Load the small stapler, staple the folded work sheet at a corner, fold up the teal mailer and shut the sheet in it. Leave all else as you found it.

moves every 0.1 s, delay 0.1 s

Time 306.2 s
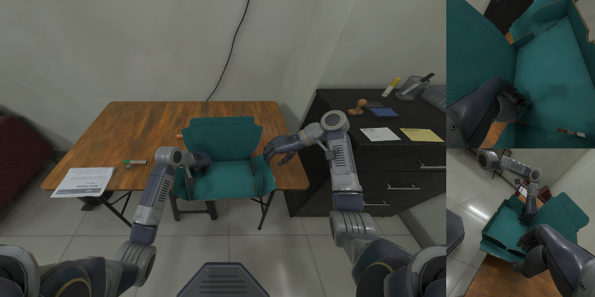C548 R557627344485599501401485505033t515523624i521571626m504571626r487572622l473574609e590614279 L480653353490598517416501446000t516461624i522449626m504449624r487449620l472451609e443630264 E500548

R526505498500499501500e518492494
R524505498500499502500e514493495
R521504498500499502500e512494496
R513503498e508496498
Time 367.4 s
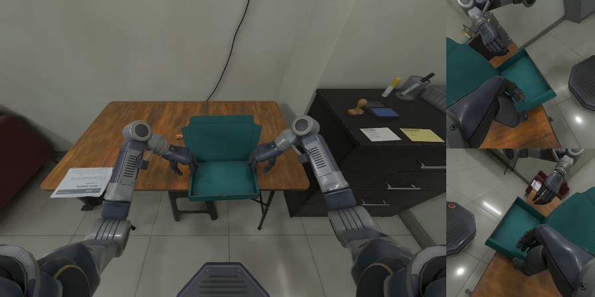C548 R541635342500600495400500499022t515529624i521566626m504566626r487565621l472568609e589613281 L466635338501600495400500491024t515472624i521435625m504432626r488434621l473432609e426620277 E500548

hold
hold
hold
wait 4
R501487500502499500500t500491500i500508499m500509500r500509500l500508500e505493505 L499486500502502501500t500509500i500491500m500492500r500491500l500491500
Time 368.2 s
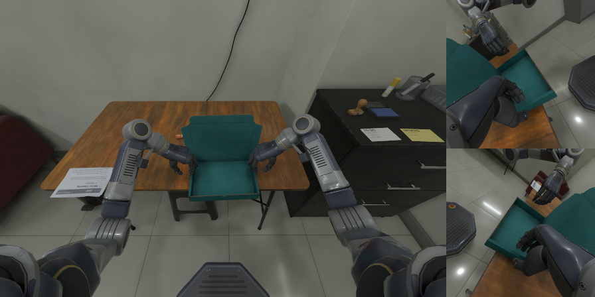C548 R541635342500600495400500499022t515529624i521566626m504566625r487565621l472568609e589613281 L466635338501600495400500491022t515472624i521435625m504434625r488434621l473432609e426620277 E500548

R501475502504497499500t500482500i500517499m500517500r500518500l500514500 L499474502504504501500t500517500i500483500m500483500r500482500l500482501e489487513
R501475505508493498500t500482500i500517499m500517500l500515500 L499475506508507502500t500517500i500483500m500483500l500483500e484484513
R501482508512490498500i500511500r500511500l501509500 L497482508511509503500r500489500e488487510
R502486510513489498500 L496487509513511503500e493491508
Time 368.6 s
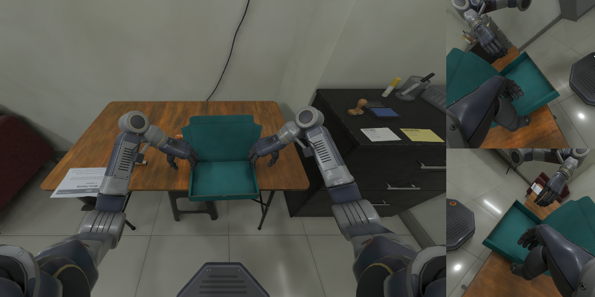C548 R542626344502600504400502491055t515512624i521582625m504582625r487582621l472583609e591608285 L465626341498600504400498499054t515488624i521418625m504418626r488418622l472415609e421614282 E500548

R502489510513489498500l500503500 L497489510513511504500l500499500
R502490510514489498500 L497490510513511504500
R502491510514489498500 L497491510513511503500
R502491509513489497500 L497491510513511503500
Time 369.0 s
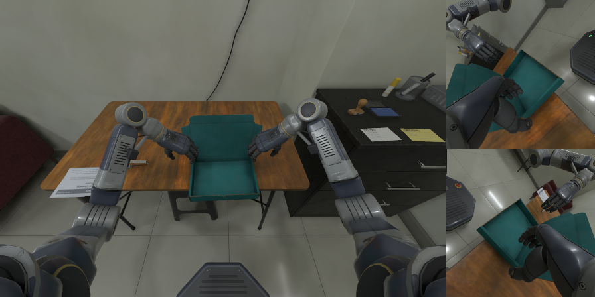C548 R543621350502597525403509476060t515509624i521584625m504584625r487585621l473587609e592605287 L463621346495597524402491515059t515491624i521416625m504416625r488415622l472413609e419611284 E500548

R503491510513490497500 L496491509513511504500
R503491510514490498500 L496491509513511504500
R503491510514489498500 L497490510514511504500
R503491509513489497500 L497491510513511503500
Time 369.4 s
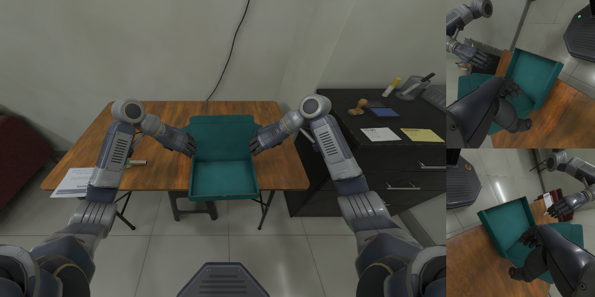C548 R544617355500589545409519463060t515509624i521584625m504584625r487585621l473587609e594604287 L462617352496590544406481529059t515491624i521416625m504416625r488415622l472413609e417609285 E500548

R502491509512490498500 L496492509512510503500
R502493508510492498500 L496493507510508503500
R502495505507494499500 L497495505507506502500
R501497502504497499500 L499497502504504501500
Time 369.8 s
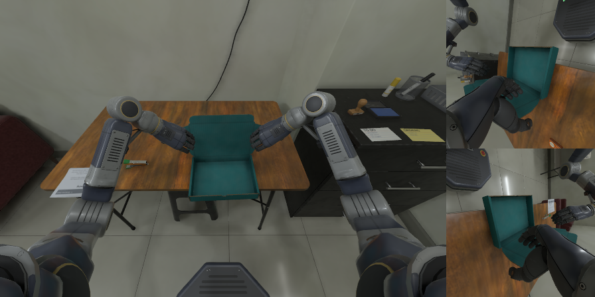C548 R545613360496581559416529455060t515509624i521584625m504584625r487585621l473587609e595603287 L460613357499581559412471538059t515491624i521416625m504416625r488415622l472413609e416608285 E500548

hold
hold
hold
R495501510502495501500 L503501511502504500500
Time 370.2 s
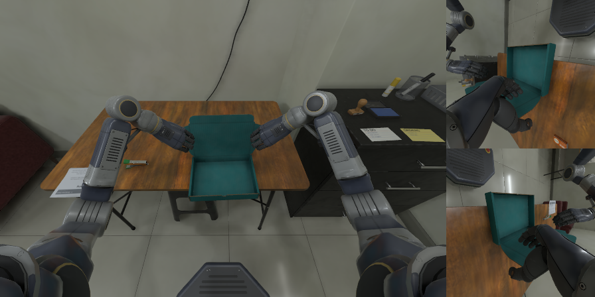C548 R545613361496580560417530454060t515509624i521584625m504584625r487585621l473587609e595602287 L460613357500579561413470539059t515491624i521416625m504416625r488415622l472413609e416608285 E500548

R490502521504490501500 L506502522504509500500
R487502522504491500500 L509502522504509500500
R485501517503493500500 L513501517503506499500
R484500508 L515500509501502499500
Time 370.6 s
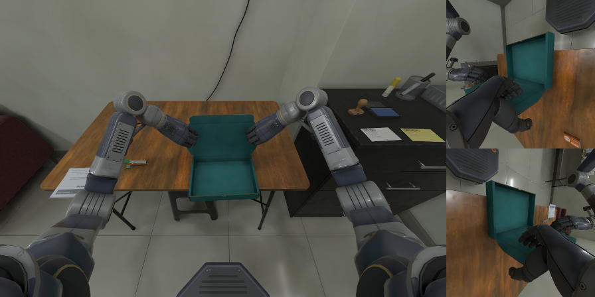C548 R539614369487577563423532445060t515509624i521584625m504584625r487585621l473587609e591599293 L465614366508576564418468548059t515491624i521416625m504416625r488415622l472413609e418605290 E500548

R484499502501502500500e495497505 L516499502500498500500
R486499498500505500500 L514499499501495501500
R489499497500506500500 L511499498501494500500
R492499496500505501500 L507499497500495500500
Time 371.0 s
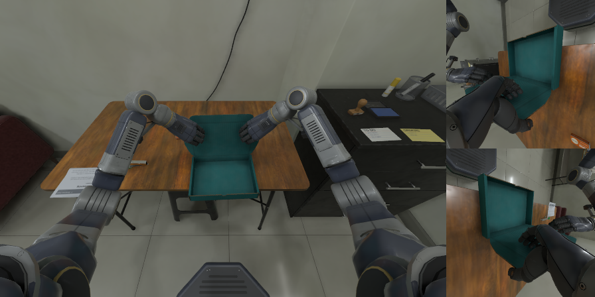C548 R534614370490576564421532448063t516506624i521584625m504584625r487585621l473587609e590598295 L470614368504576565416467543062t516493624i521416625m504416625r488415622l472413609e420605292 E500548

R494499496500505500500t498505500 L506499497500495500500r499500500
R495499496501507500500t497507500 L505499496500494500500t498496500i500501500r499503500l500502500
R495500494501509500500t497508501i500498500m500499500r500494500l500494500 L505499494500491500500t498491500i500503500m500502499r499507500l500506500
R494500492500512500500t498511500i500496500m500498500 L507499493500487500500t498486500i500505500m500503499
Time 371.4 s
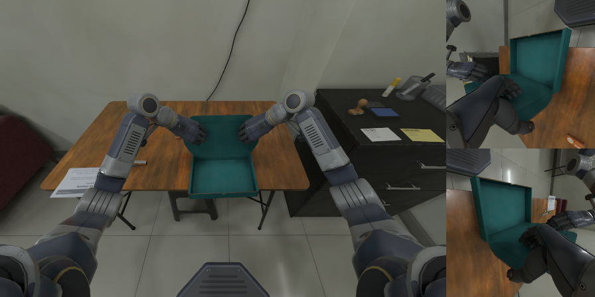C548 R533614369497576565415532458066t517504624i521584625m504584625r488585621l473586609e589601293 L471614366497576564411468533066t517497624i521417625m504416625r488416622l473415609e421607290 E500548

R493499492500515499500 L508499492500485501500t499484501i500505500
R491499491500516499500t499514500i500497500 L510499491500484501500t499486500i500503500
R489499491500516500500 L512499492501484500500t498490500i500499500r500501500e505503500
R488499492500514500500t498508500i500501500 L512499493501486500500t498495500m500499501
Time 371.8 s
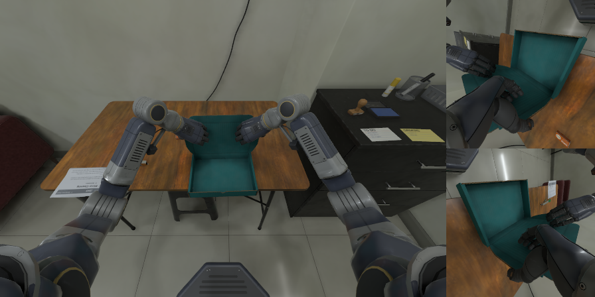C548 R531614366510576564408532476060t517506624i521580625m504582625r488579621l474582609e588603292 L473613364483576562406468515057t517492624i521422625m504418625r487422622l473419609e423609289 E500548

R487499493500511499500t499505500m500501500 L512500494500489501500t498498500i500497500
R487500494500508499500t500502500i500502500 L513500495499492501500t499499500
R487500496500506500500i500502500 L513499496500495500500t500499500i500498500m500499500
R492499497t500502500 L509499498
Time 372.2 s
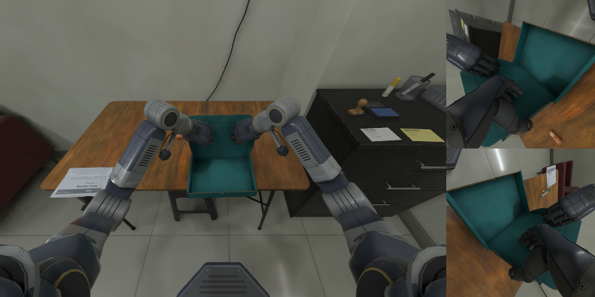C548 R526614364520576561406533491061t515507624i521582625m504583625r488579621l475580609e585604293 L478613362474576559405467500062t514495624i521418625m504417625r487422622l474420609e426609291 E500548

Rm500501500 L503499498500500500500t501497500
R502499499500499500500t500502500 L497499498500501500500
R506499500500497500500i500501500 L493499499500503500500t500494500
R508499501500496500500 L491500500500505500500
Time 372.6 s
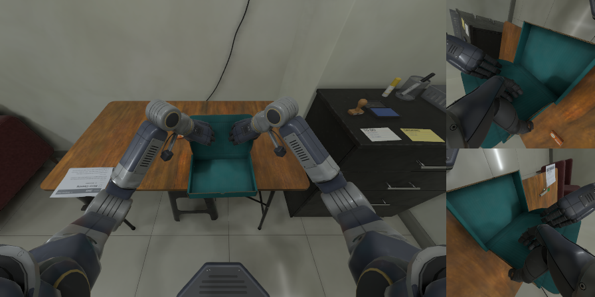C548 R527614364519576562406532489063t515506624i521583625m504584625r488579621l474582609e586604292 L477613362475576560405468502062t515495624i521418625m504417625r487422622l473419609e425609290 E500548

R509499502500494500500 L491500501500506500500
R509500503500492500500 L491500502500508500500t500497500i500498500m500499500r500494500l500497500
R509500503500491500500 L491499502500509501500
R512499502501490500500t500503500i500501500r500506500l500503500 L488499501500510500500r500495500
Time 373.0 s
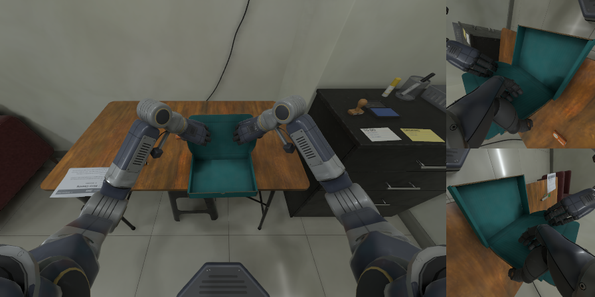C548 R531614366512576563408532478062t515507624i521583625m504584625r488579621l473581609e588604292 L473613363482576562406467513060t515492624i521416625m504416625r487417622l473417609e422609289 E500548

R515499500501490500500 L485499499500510500500t499498500l500497500
R517499492500492500500l500503500e511498493 L484499491500508500500
R518499484500493500500l500503500 L484499483500506500500l500498500
R516499477500495500500 L485499476500505500500t500501500
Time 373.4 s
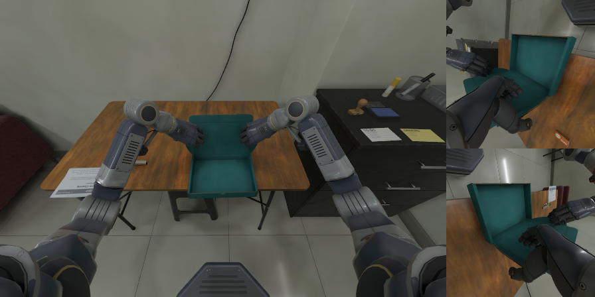C548 R537614364504576565411532467060t515509624i521584625m504584625r488585621l473585609e591604289 L467614361490576564409468524059t515490624i521416625m504416625r487416622l473414609e420609287 E500548

R514499475500497499500 L488499474500503500500t500501500
R508499484 L493500483
hold
R500501500499500500500
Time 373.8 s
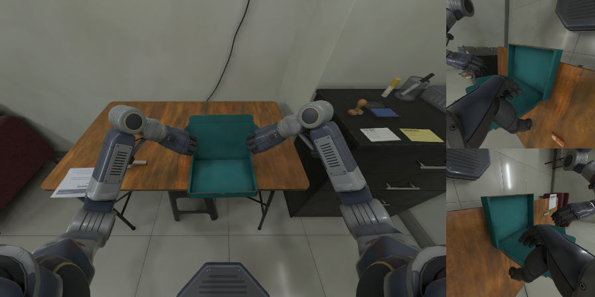C548 R541613357501576565413533464060t515509624i521584625m504584625r488585621l473587609e595607283 L463613353493576565409468528060t515491624i521416625m504416625r487416622l473413609e417613281 E500548

R500500500
hold
hold
hold
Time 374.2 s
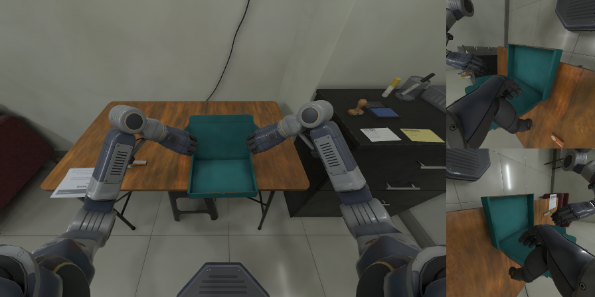C548 R541614357501576565413533463060t515509624i521584625m504584625r488585621l473587609e595607283 L463614353493576564409468528060t515491624i521416625m504416625r487416622l473413609e417613281 E500548

L500499499
R501499500 L501499499500501500500
L501499498
R500499499 L500499498
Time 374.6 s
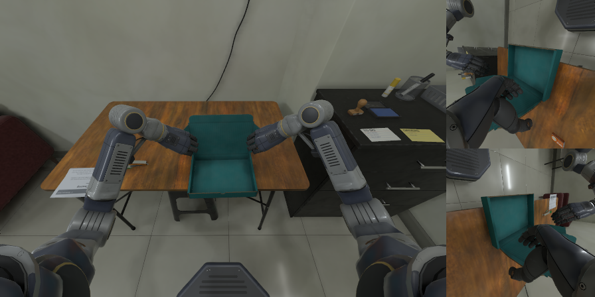C548 R541614357501576565413533463060t515509624i521584625m504584625r488585621l473587609e595607283 L464613353493576564410468529060t515491624i521416625m504416625r487416622l473413609e417613281 E500548

hold
hold
R500499498500501500500 L502500497497496498500t500508500i500492500m500492500r500492500l500496499
R500500496500502500500 L504501495494492496500t500516500i500483500m500483500r500483500l500489497
R500500496501502500500 L506502494491490494500t501520499i500480499m500480500r500480500l500485495
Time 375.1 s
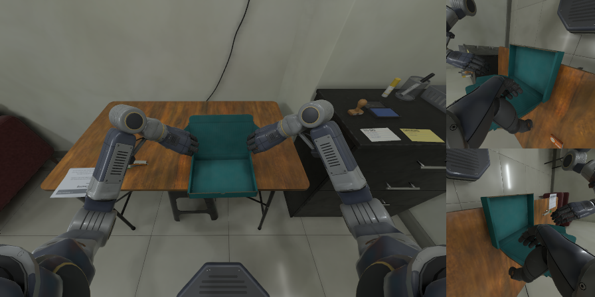C548 R541614356502576565412533465060t515509624i521584625m504584625r488585621l473587609e595607283 L464614352492579560407472525075t514498624i521408626m504408626r487407622l473409608e418613281 E500548

R500499496501502500500 L506502493490489493500m500486500
R500500496500502500500 L506502492489488492500r500493499l499493496
R500500496500502500500 L507503492489487492500
R499500496501503500500 L507503492489487492500r500499500
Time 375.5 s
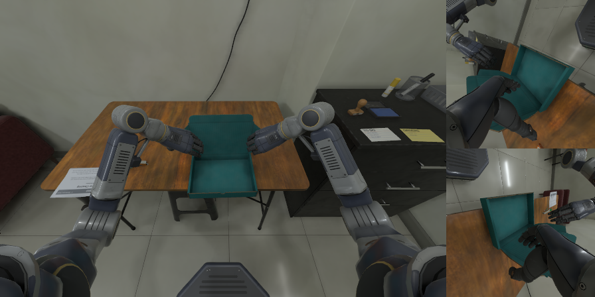C548 R541614355504576565411533467060t515509624i521584625m504584625r488585621l473587609e595608282 L467615349492589545402486510096t515512623i521394624m504394626r487393621l473399604e420615281 E500548

R499500496501503500500 L506503492489487492500
R499499496500503500500 L506503492489487493500
R499500496500503500500 L506503492489487493500
R499500496501502500500 L506503492489487492500
